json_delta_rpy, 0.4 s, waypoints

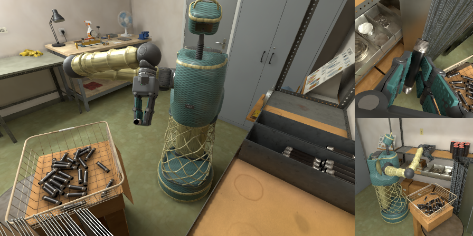R 701 -83 1224, 63 13 -77, 6 -99 -12, 21. Base. Camera 1150 143 1587, -79 -18 -58, -26 96 6

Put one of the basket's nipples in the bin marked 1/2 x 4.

{"arm": {"position": {"x": 7.0, "y": 130.7, "z": 81.3}, "rotation": {"roll": -8.5, "pitch": -1.9, "yaw": 22.3}, "grip": 0.00}, "base": {"forward": -0.1, "left": 0.0, "turn_left": 0.0}}
